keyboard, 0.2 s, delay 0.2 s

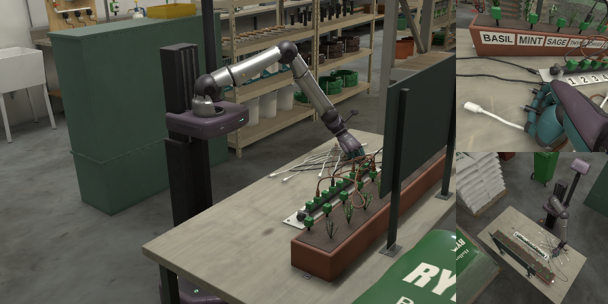R 534 844 1904, 41 91 10, 24 0 -97, 0, tips 18 36 105, 18 58 107, 7 44 64, -10 41 57, -21 40 52. Base. Camera 845, -2 38 93, 100 6 0

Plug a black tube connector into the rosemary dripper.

> r24 ring 0 1 -1 little -1 1 -1
